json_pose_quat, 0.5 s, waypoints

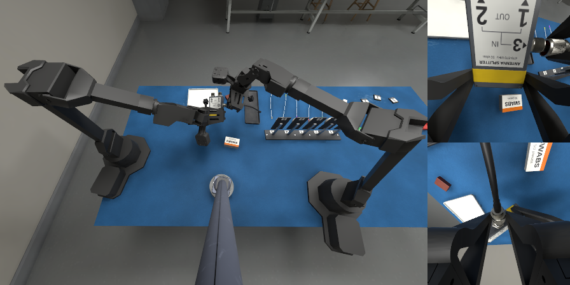R 306 31 184, 10 35 -93, -100 3 -9, 19. L 278 79 135, 61 -32 -72, -7 -93 36, 60. Camera -99 12 647, 43 9 -90, 20 -98 0
{"right": {"position": [0.306, 0.031, 0.184], "rotation": [0.160, -0.690, 0.700, 0.092], "gripper": 0.019}, "left": {"position": [0.278, 0.079, 0.135], "rotation": [0.183, 0.928, 0.026, 0.324], "gripper": 0.060}}

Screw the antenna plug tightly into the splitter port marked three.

{"right": {"position": [0.308, 0.028, 0.186], "rotation": [0.161, -0.689, 0.701, 0.092], "gripper": 0.014}, "left": {"gripper": 0.055}}
